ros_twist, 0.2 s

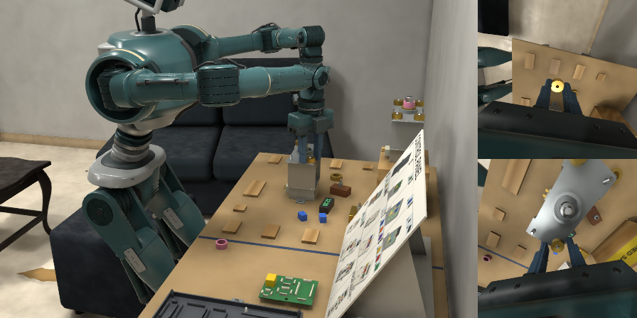R 488 -80 138, 0 0 -100, 69 72 0, 35. L 437 224 185, -1 1 -100, 100 -2 -1, 22. Base. Camera 686 -1379 649, -27 89 -37, 96 28 -3

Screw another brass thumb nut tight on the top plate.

right_twist: {linear: {x: 0.000, y: -0.010, z: 0.099}, angular: {x: 0.00, y: 0.00, z: 0.09}}
right_gripper: {position: 0.035}
left_twist: {linear: {x: 0.025, y: -0.094, z: -0.006}, angular: {x: 0.00, y: 0.00, z: 0.00}}
left_gripper: {position: 0.000}
cmd_vel: {linear: {x: 0.000, y: 0.000}, angular: {z: 0.00}}
